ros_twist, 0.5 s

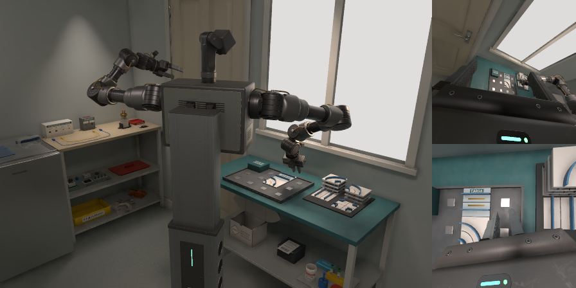R 510 -350 935, 54 -16 -83, -26 -96 2, 22. L 500 344 1432, 64 -68 -36, -55 -73 41, 110. Base. Camera -1348 -480 1690, 90 29 -32, 31 -95 0

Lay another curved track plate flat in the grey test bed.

right_twist: {linear: {x: 0.024, y: -0.227, z: 0.036}, angular: {x: 0.02, y: -0.03, z: -0.61}}
right_gripper: {position: 0.022}
left_twist: {linear: {x: 0.000, y: 0.000, z: 0.000}, angular: {x: 0.00, y: 0.00, z: 0.00}}
left_gripper: {position: 0.110}
cmd_vel: {linear: {x: 0.000, y: 0.000}, angular: {z: 0.000}}
